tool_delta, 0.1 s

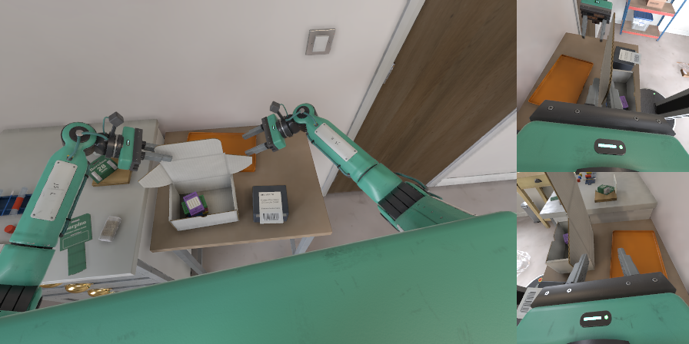R -35 647 522, -88 46 -12, -17 -7 98, 57. L -264 577 426, 83 53 18, 17 7 -98, 14. Base. Head -11 57. Camera 838, 0 84 54, 100 0 0

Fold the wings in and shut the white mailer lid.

R500500500 L501501509500500500500 B500500500 E500500
